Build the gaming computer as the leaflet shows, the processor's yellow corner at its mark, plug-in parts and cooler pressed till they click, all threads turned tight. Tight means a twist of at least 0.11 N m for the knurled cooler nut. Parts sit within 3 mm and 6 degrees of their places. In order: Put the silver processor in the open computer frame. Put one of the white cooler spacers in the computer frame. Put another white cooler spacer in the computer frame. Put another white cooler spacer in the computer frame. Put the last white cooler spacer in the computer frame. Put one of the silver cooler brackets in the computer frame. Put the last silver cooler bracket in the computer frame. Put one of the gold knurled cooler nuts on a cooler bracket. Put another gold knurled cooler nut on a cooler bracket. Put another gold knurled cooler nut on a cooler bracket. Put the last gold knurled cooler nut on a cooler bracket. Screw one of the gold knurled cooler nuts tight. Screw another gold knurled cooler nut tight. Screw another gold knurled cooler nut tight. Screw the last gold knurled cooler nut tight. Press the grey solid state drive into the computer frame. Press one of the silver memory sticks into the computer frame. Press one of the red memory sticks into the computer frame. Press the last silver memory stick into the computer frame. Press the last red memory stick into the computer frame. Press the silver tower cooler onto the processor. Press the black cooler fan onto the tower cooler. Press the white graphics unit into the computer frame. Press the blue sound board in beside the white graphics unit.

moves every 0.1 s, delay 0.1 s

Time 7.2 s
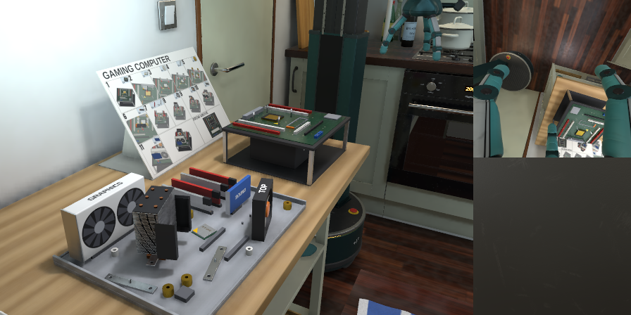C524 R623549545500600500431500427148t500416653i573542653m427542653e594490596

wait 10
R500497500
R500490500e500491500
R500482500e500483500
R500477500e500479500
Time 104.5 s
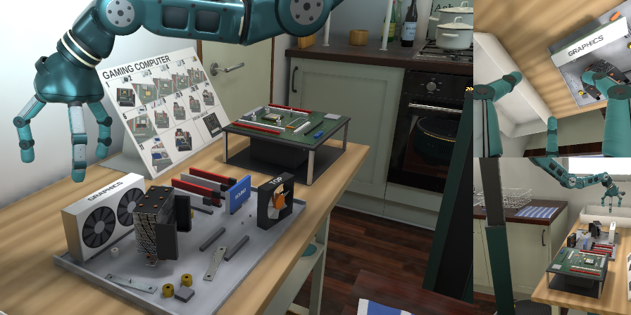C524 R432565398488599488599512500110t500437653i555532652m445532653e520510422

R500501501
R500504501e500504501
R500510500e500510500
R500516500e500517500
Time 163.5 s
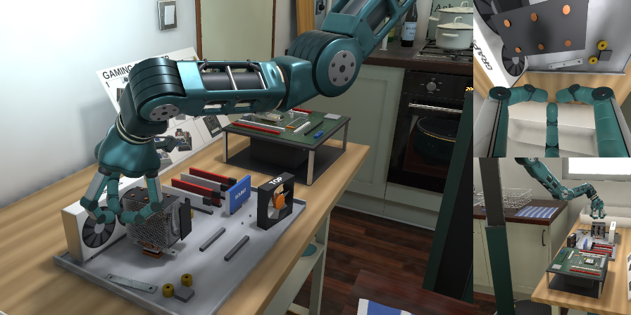C524 R449588389474596490546504411015t500483636i513508636m487508636e531532410

R501505498505483500500
R501505498505484500500
R501505498504484499500
R501505499504484499500
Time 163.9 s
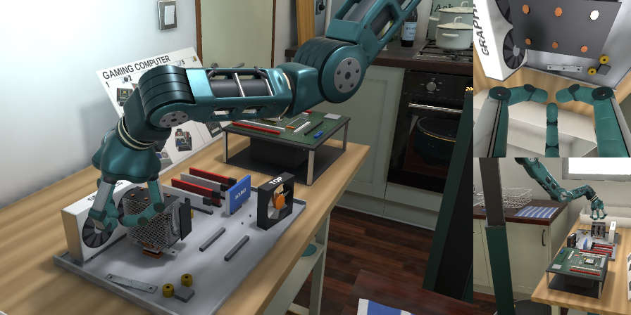C524 R450591388477597491566509425015t500483636i513508636m487508636e533534411

R501505499504484499500
R502506499504483498500
R501506499504483498500
R501506499504484498500
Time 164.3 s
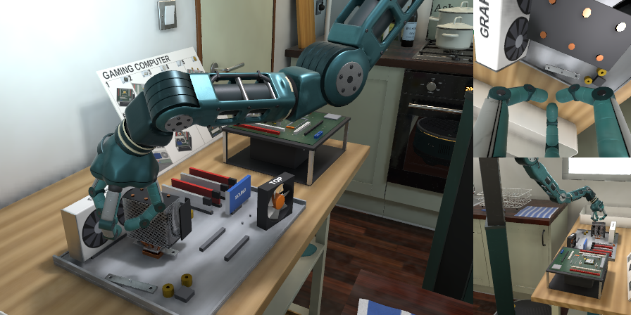C524 R451593388481598492582511444015t500483636i513508636m487508636e534536413

R501506499504484497500
R502507499504484496500
R501507499504484496500
R502507499504484496500
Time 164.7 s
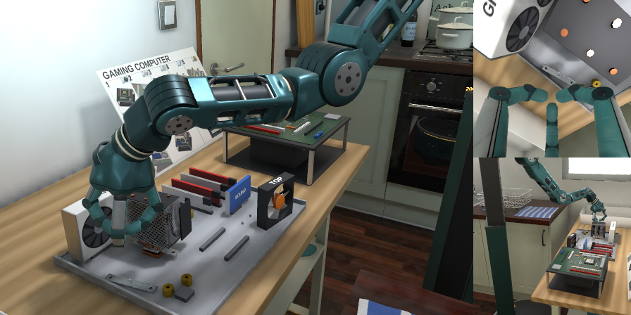C524 R451596387487599494593510466015t500483636i513508636m487508636e534536414

R502507500503484495500
R502509500503485495500
R502510500503485494500
R502507499503489495500
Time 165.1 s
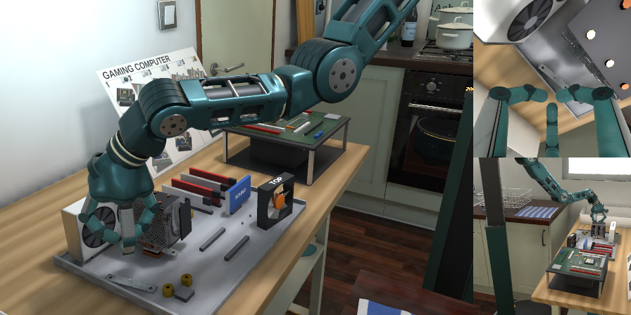C524 R452599387495600498599505488015t500483636i513508636m487508636e532534414

hold
R500501500500499499500
hold
hold
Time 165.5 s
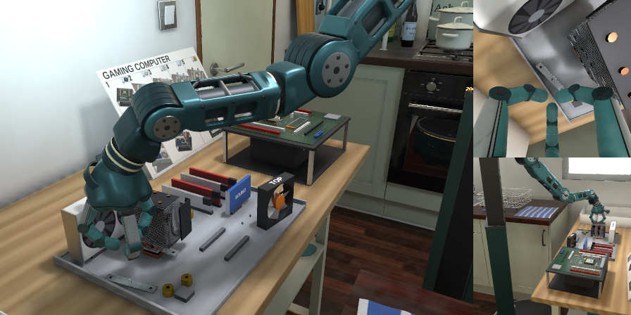C524 R453601387500600500600500498015t500483636i513508636m487508636e530532414

hold
R500502500
R500509500e501510500
R500516500e501519500
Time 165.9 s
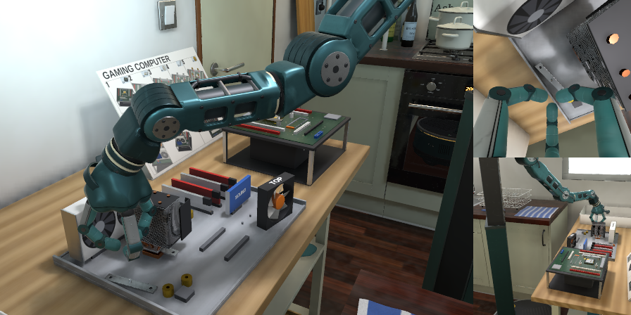C524 R453602387500600500600500498015t500483636i513508636m487508636e530532414

R501519500e501522500
R500514499e501516500
R500507500
hold
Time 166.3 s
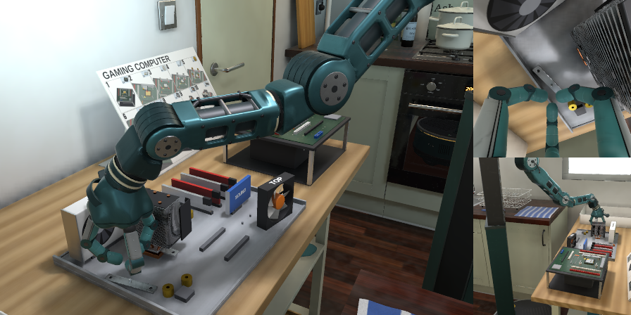C524 R453608387500600500600500498015t500483636i513508636m487508636e530540414

hold
hold
hold
R499513500500499500500
R499525499
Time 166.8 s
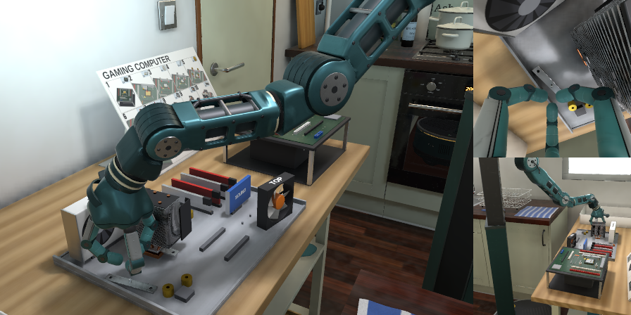C524 R453608387500600500600500498015t500483636i513508636m487508636e530540414

R500526500500499500500
R500517500
R500509500
hold
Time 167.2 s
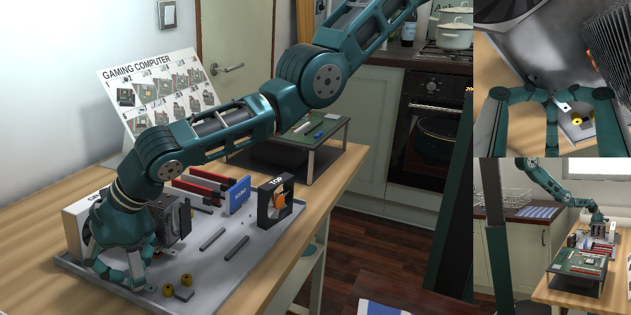C524 R453617387501600500600499500015t500483636i513508636m487508636e526536413

Rm499501501
hold
Rt500503500i498499501m501499501
Rt500505501i496498501m503498501
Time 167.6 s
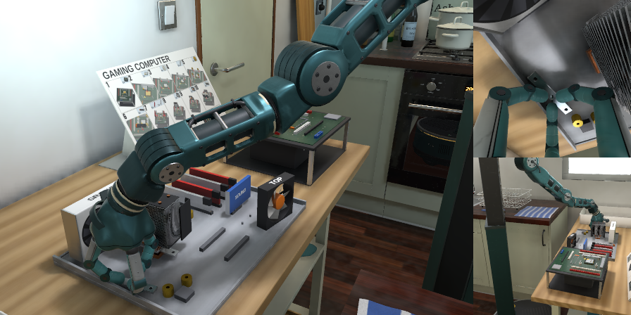C524 R453618387500600500600500500015t500484636i513508636m487508636e526536413

Rt500505500
Rt500505500i495497500m504498500
Rt500505500i495497500m505497500
Rt500504500i495497500
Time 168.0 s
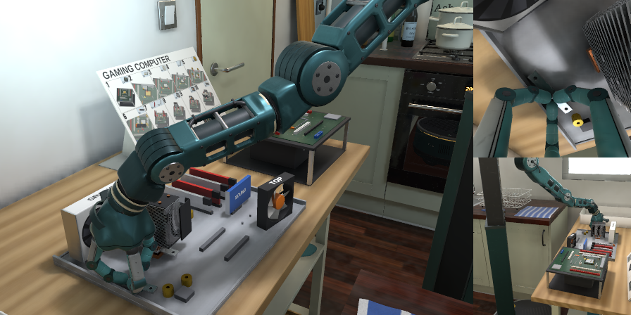C524 R453618387500600499600500500005t500490636i509505637m490506637e526536413

Rt500499500i499500499m504497500
Rt500501499i498499498m501499499
Rt500504497i494497495m504498496
hold
Ri495497497
R500500500m502499499
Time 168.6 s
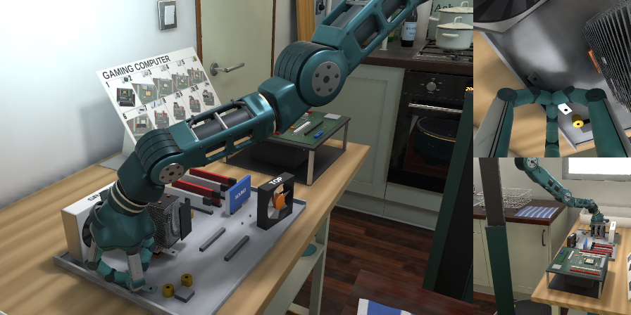C524 R453618387500600500600500500000t500492636i507504636m494504635e526536412

R500496500i495497497e501496500
R500488500e501488500
R500479500m503498498e503484501
R500473500i494497496m504498497e504484502
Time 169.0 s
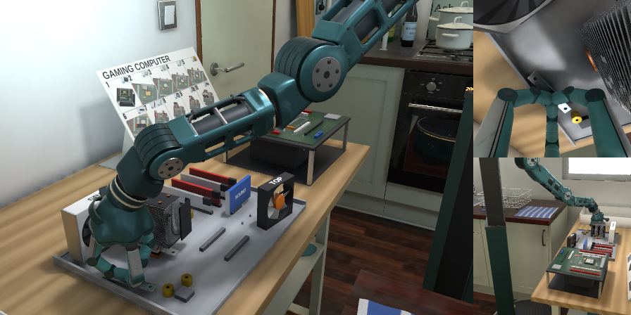C524 R453615387500600500600500500000t500492636i507504637m494504636e526534413

R501476501t500504497i493496495m505497496e503484501
R501479501t500505497e501481501
R500483500t500506496i492495494m506496495e499477499
R500489500i491495493e496477498
